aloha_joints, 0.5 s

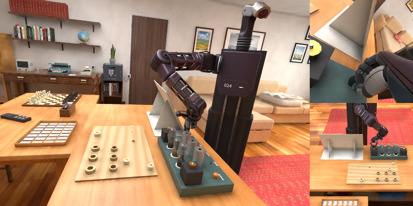R joints 94 34 -136 120 104 -70 -128, 282 -176 879, 0 1 -100, -92 -39 -1, 17, tips 12 24 104, 20 54 105, 5 54 105, -8 34 52, -17 33 47. Torso joints 723. Base. Camera 1074 26 1259, -85 -44 -28, -48 88 8
[1.639, 0.585, -2.376, 2.096, 1.812, -1.215, -2.238, 0.21, 0.012, 0.024, 0.104, 0.020, 0.054, 0.105, 0.005, 0.054, 0.105, -0.008, 0.034, 0.052, -0.017, 0.033, 0.047, 0.723, 0.000, 0.000, 0.000]

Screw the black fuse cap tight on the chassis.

[1.490, 0.965, -2.165, 2.083, 1.898, -1.027, -1.764, 0.02, 0.015, 0.046, 0.096, 0.019, 0.045, 0.102, 0.004, 0.043, 0.100, -0.008, 0.033, 0.049, -0.017, 0.033, 0.044, 0.725, 0.000, 0.000, 0.000]
